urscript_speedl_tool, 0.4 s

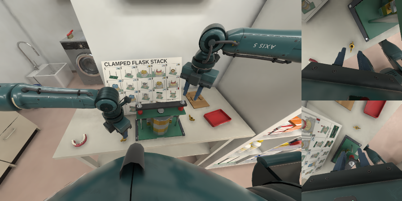R 167 293 320, 0 100 1, 79 1 -61, 36. L -129 431 221, 0 100 0, 78 0 -63, 36. Base. Head -7 46. Camera 501, 0 72 70, 100 0 0

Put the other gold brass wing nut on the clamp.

speedl(in_tool([0.101, 0.084, 0.219, -0.01, -0.01, -1.36]), a=5) # right
rq_move(172) # right
speedl(in_tool([0.000, 0.000, 0.000, 0.00, 0.00, 0.00]), a=5) # left
rq_move(171) # left
set_base([0.000, 0.000, 0.000])
set_head([0.00, 0.00])
